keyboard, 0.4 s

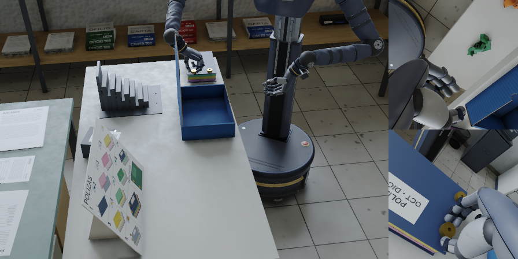R -21 1178 1968, 0 100 -1, 99 0 12, 23, tips 15 26 124, 24 64 126, 6 64 125, -10 40 66, -21 39 60. L 305 1140 1735, -97 21 8, -21 -98 2, 24, tips 15 -28 124, 21 -66 125, 4 -66 125, -12 -67 122, -28 -69 109. Base. Camera 2046, -1 62 78, 100 2 0

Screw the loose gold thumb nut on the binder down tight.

R> d1 w1 e35 x18 thumb 0 9 -1 index -1 -4 -1 middle 0 -4 -1 ring 0 0 -2 little 0 0 -2
